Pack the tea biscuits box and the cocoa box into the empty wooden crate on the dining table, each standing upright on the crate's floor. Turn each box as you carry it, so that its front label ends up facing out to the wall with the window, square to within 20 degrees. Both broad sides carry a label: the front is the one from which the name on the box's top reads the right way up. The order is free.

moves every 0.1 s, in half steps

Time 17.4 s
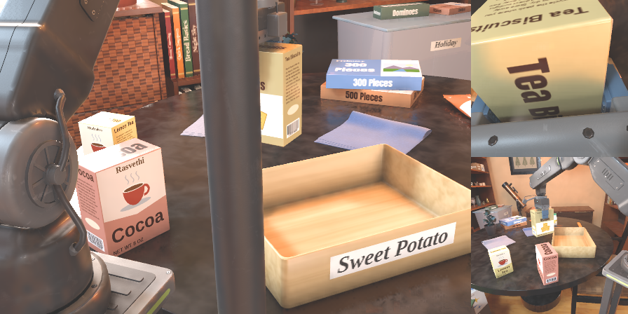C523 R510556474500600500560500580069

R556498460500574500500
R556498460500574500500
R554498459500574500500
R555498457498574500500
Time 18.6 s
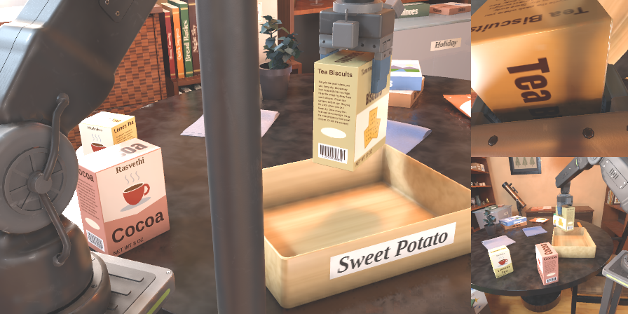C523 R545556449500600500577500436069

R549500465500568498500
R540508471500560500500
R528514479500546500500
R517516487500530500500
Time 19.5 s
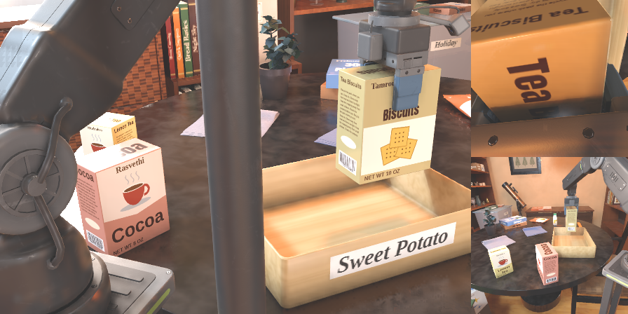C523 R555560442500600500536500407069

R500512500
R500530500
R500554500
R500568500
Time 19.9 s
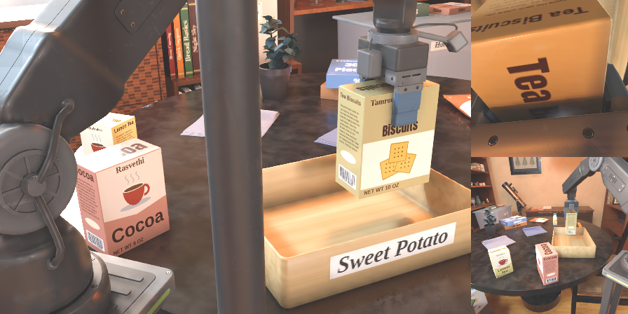C523 R555568442500600500536500407069

R500574500
R500568500
R500558500
R500544500
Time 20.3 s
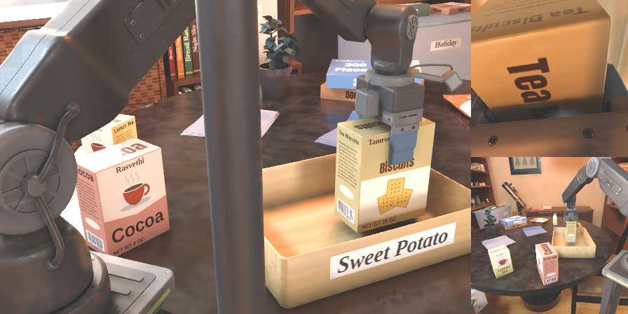C523 R555582442500600500536500407069

R500526500
R498514500
hold
hold
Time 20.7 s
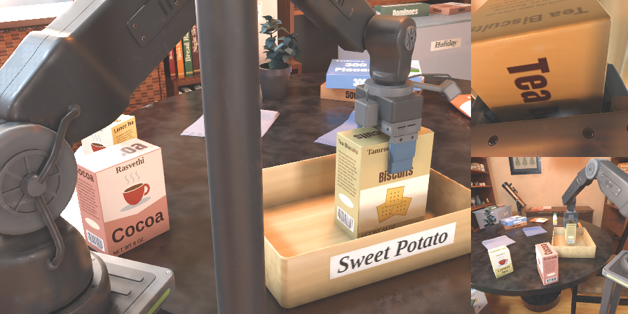C523 R555584442500600500536500407069

R500500500500500500500
hold
hold
R500502500500500500525
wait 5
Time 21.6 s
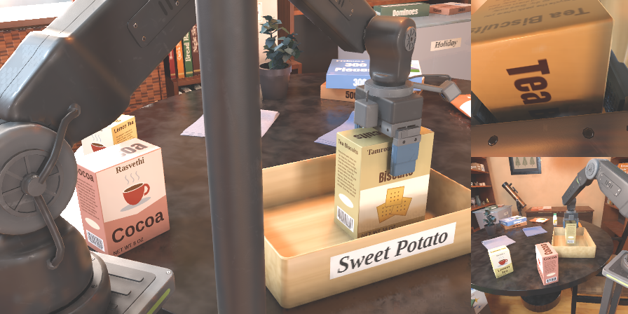C523 R555585442500600500536500407087

hold
hold
R500494500
R500484500
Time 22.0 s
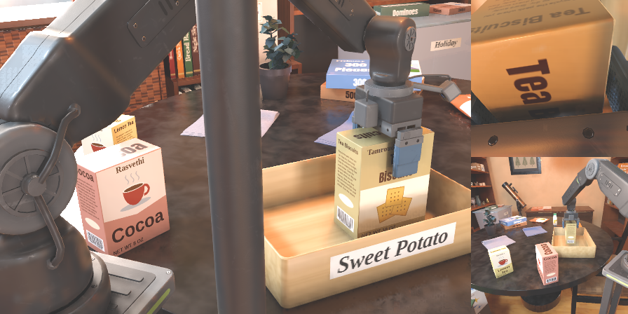C523 R555584442500600500536500407094

R500464500
R500442500
R488428500
R469424500500496500500
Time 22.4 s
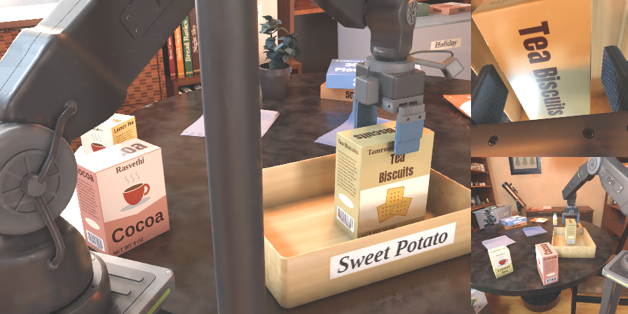C523 R554574442500600500536500407094

R445438500500492500500
R419462499500490500500
R396482499500488500500
R385492497500488502500
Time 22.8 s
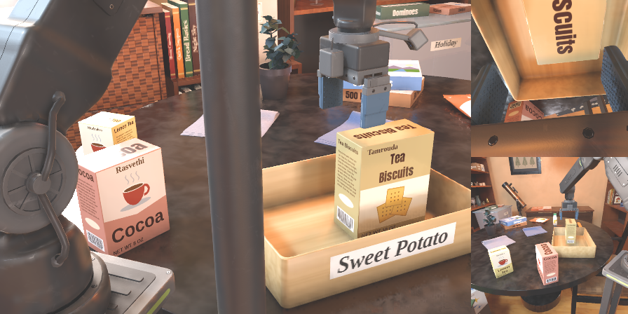C523 R538564442501600500542500409094

R380498498500488502500
R378500497500486500500
R376500497500486500500
R376500497500486502500
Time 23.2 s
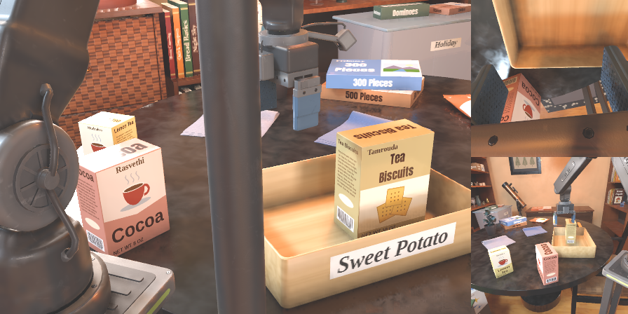C523 R513564441501600500551500414094

R378500497500486502500
R378500499500486502500
R378500499500486500500
R376500497500486500500
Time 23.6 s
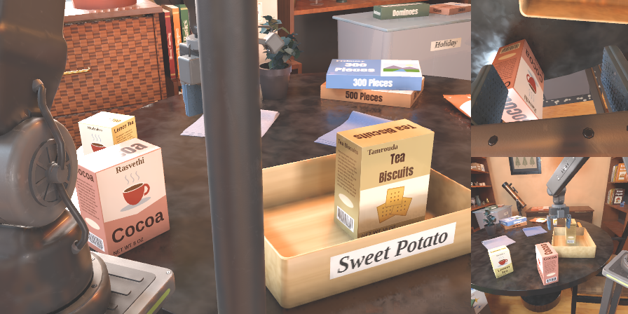C523 R487564440500600500559500420094

R378500497500486502500
R378500499500486502500
R388502499500486502500
R402506500500488502500
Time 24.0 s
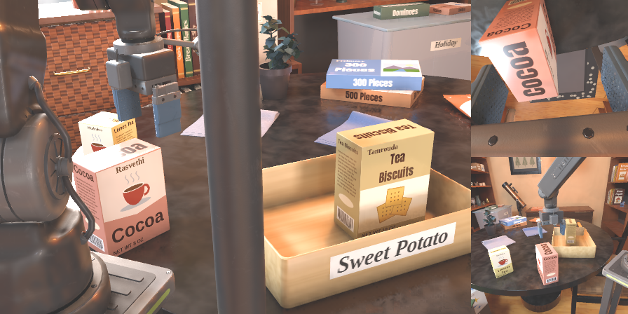C523 R462564439500600500567500426094

R427510500500492500500
R453514499500496500500
R478512500500498502500
R491506502
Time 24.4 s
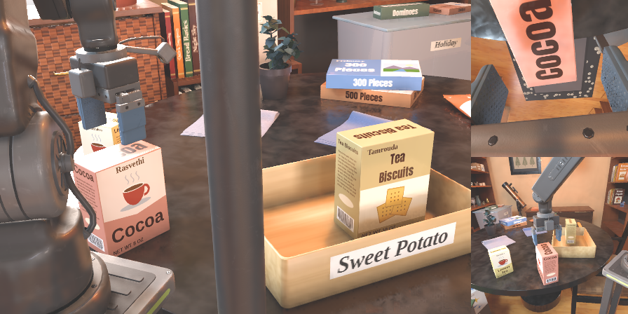C523 R451567439500600500570500429094

R498502502
hold
hold
R501514506
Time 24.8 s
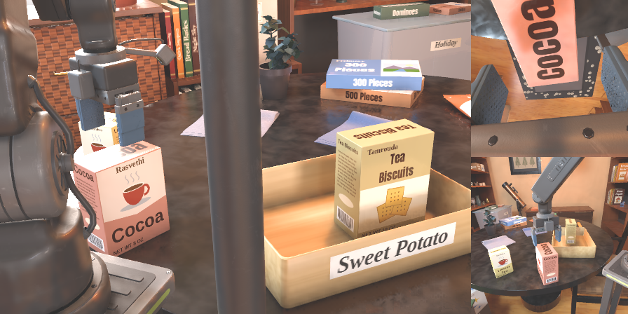C523 R451567439500600500570500429094

R500532512
R500556510
R499572506
R500574502
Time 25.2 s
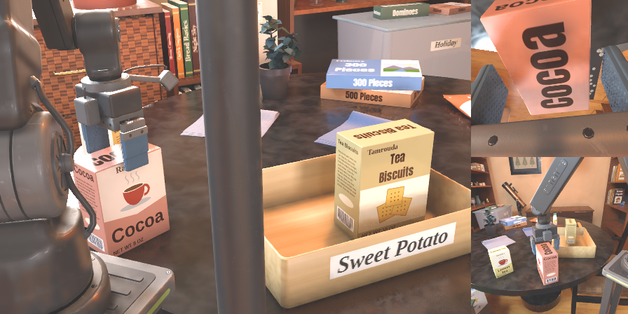C523 R451579441500600500570500429094

R500564500
R500544500
R500526498
R500510500
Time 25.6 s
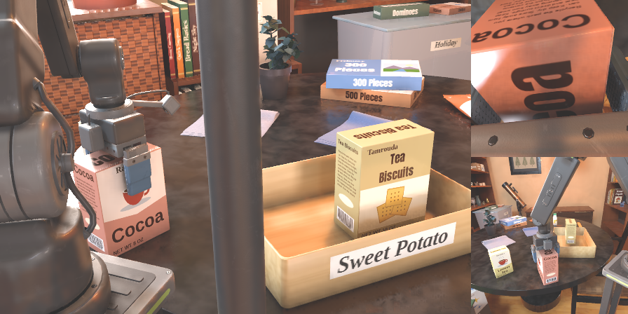C523 R451588441500600500570500429094

hold
hold
hold
R500500500500500500493
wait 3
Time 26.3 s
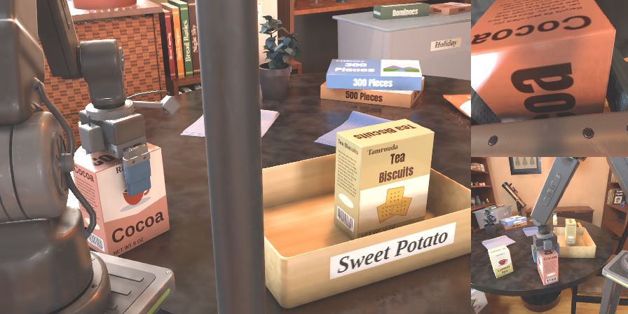C523 R451588441500600500570500429087

R500500500500500500493
hold
R500500500500500500493
hold
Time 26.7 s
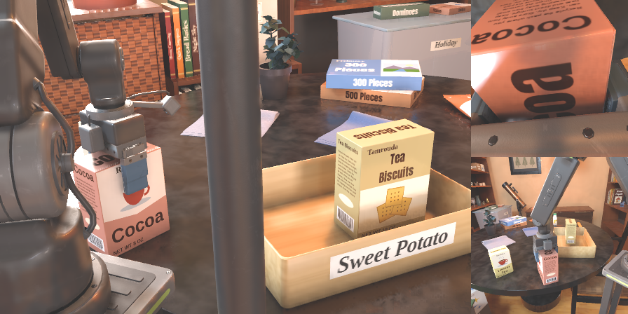C523 R451588441500600500570500429073

R500500500500500500493
hold
R500500500500500500493
hold
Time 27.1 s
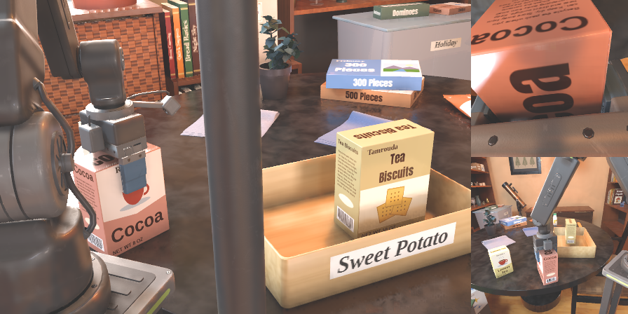C523 R451588441500600500570500429068

R500494500500500500493
R500486500500500500504
R502464500500498500500
R504438499500492500500
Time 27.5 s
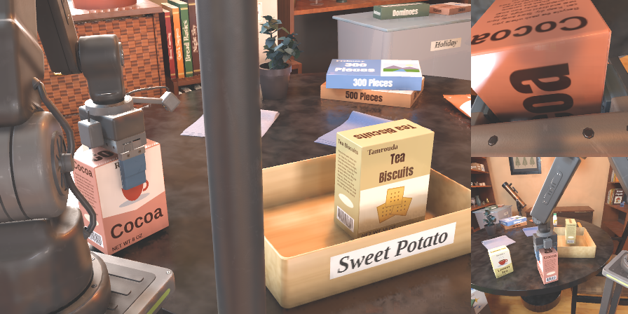C523 R451585441500600500571500429068

R513414498500482500500
R523402496500468500500
R538408495500454500500
R551422491500442500500
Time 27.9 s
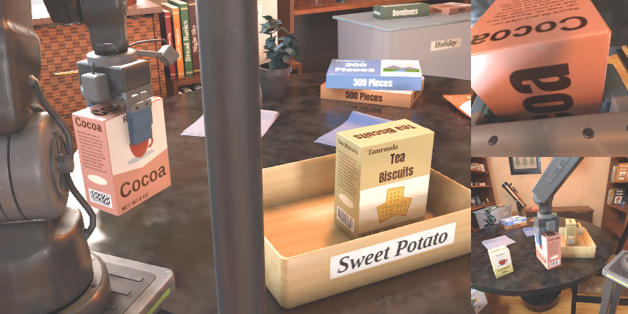C523 R456566440500600500584500446069

R559446489500434500500
R561468489500430498500
R563486489500428498500
R565496488500428500500
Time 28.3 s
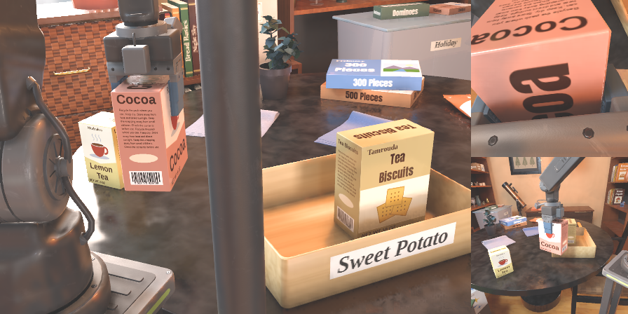C523 R469558438500600500600500493069

R565498488500428500500
R565500488500430500500
R565500488500430498500
R565500488500428498500
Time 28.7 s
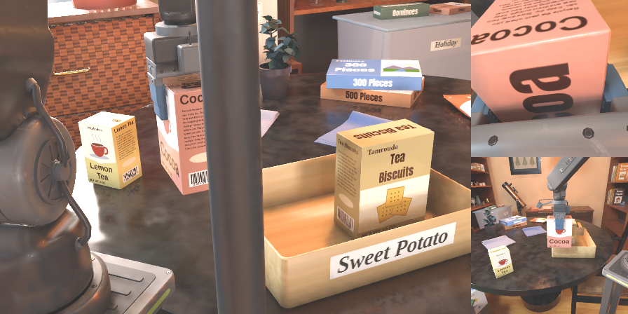C523 R482558435500600500591500542069

R565498488500428500500
R565498488500428500500
R565498488500428500500
R565498490500428498500
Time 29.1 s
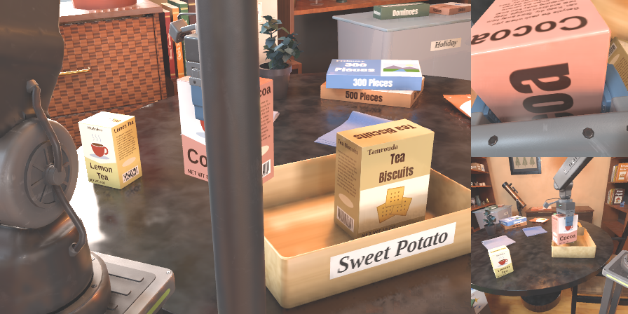C523 R496558433499600500557500582069

R565498488500430498500
R565498488500430498500
R563500488500430500500
R561500489500430500500
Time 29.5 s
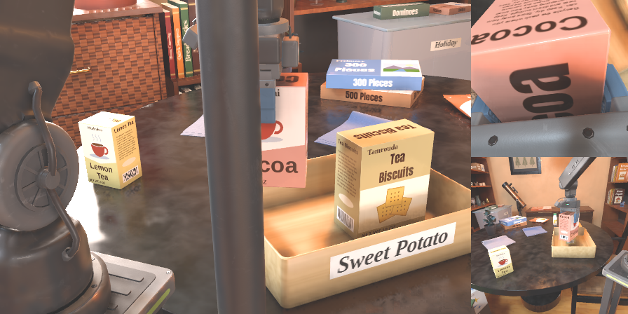C523 R510558430500600500510500599069

R555502490500434500500
R546508492500442498500
R534514494500456498500
R519516497500474500500
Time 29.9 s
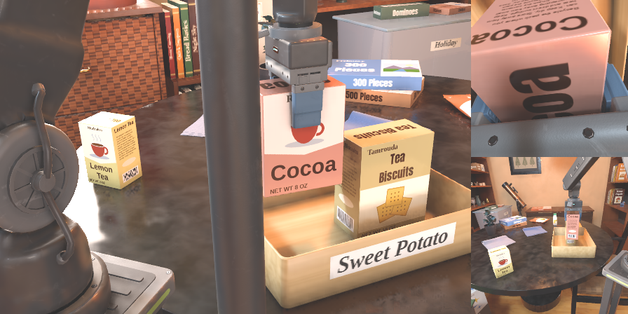C523 R519560429500600500470500595069

R509514498500488500500
R502506498500496500500
hold
hold
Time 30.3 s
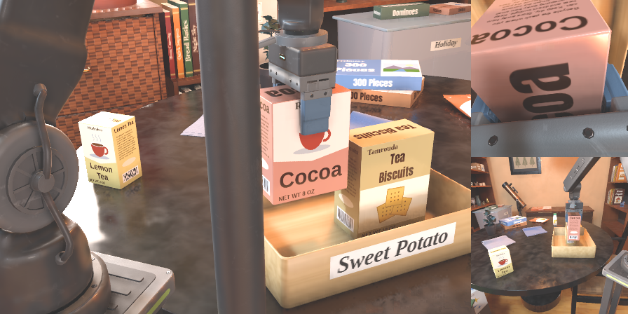C523 R521562428500600500464500593069

R500512502
R500530502
R500554500
R500568500
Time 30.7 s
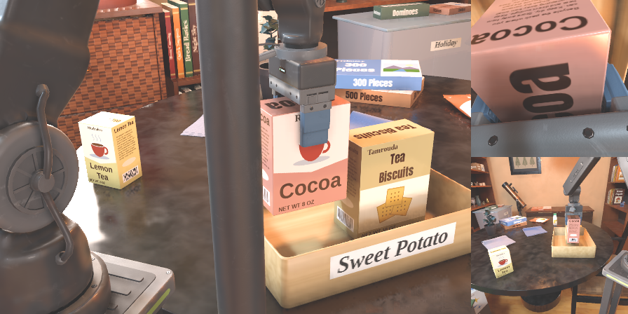C523 R521568429500600500464500593069

R500574498
R500570500
R500558500
R500544500
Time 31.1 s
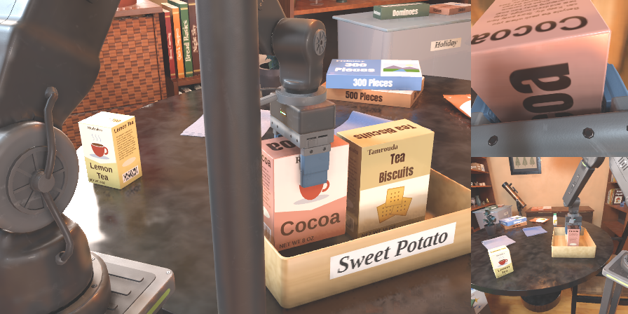C523 R521583429500600500464500593069

R498526500
R500512500
R500504500
hold
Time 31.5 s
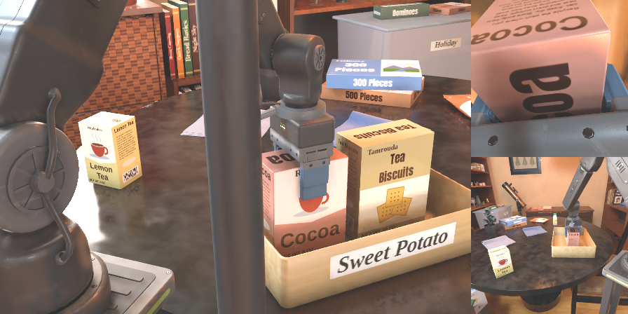C523 R521587429500600500464500593069

hold
R500502500500498500525
hold
hold
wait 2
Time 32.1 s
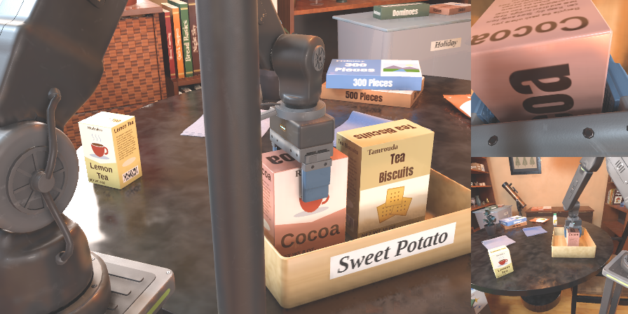C523 R521587429500600500464500593082

hold
hold
hold
R500496500
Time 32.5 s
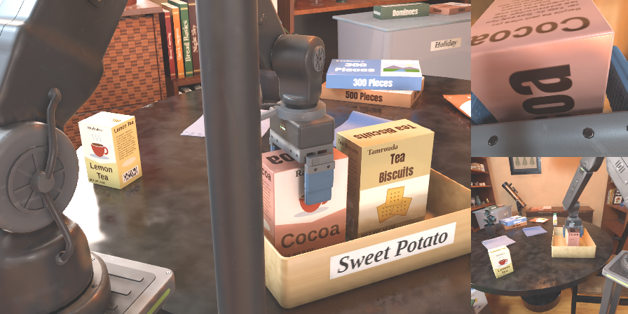C523 R521587429500600500464500593094

R500488500
R500468500
R500446500
R495426495
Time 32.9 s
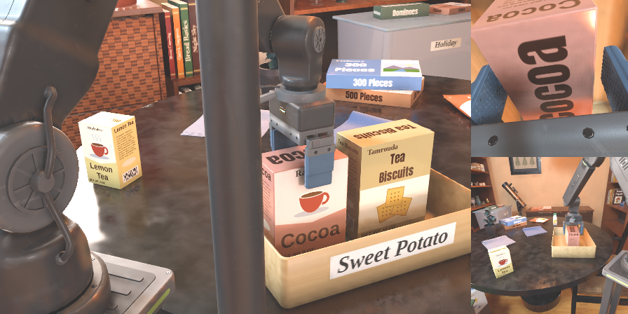C523 R520579429500600500464500593094

R486412485
R473410470
R461414456
R454428451
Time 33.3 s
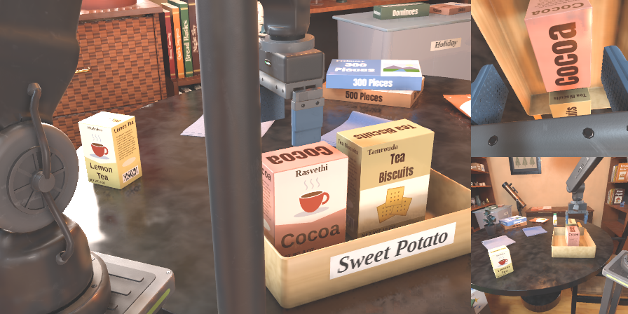C523 R514560422501600501464500593094

R452448450
R461470458
R475486471
R486496485
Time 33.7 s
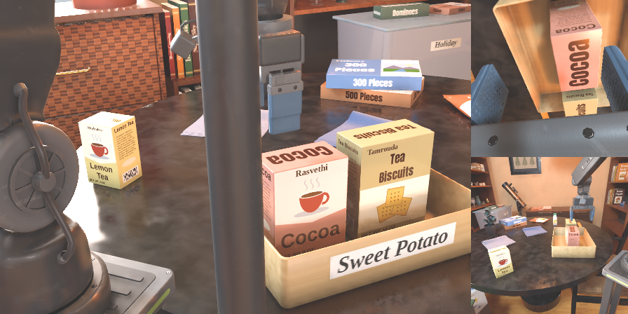C523 R507555414500600500464500593094

R495500495
hold
hold
hold
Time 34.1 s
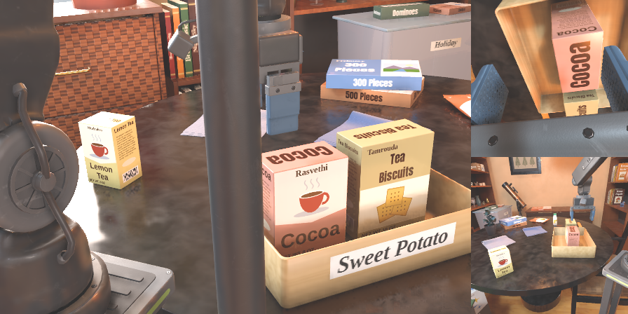C523 R507555414500600500464500593094

hold
hold
hold
hold
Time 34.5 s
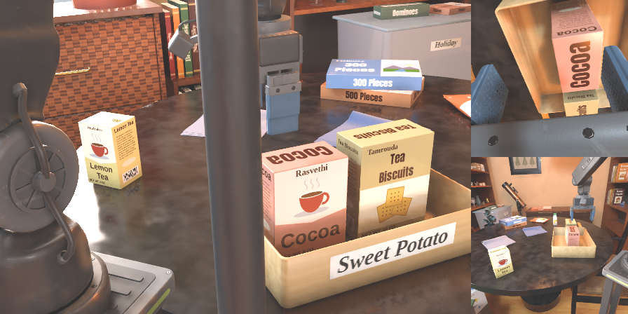C523 R507555414500600500464500593094

done
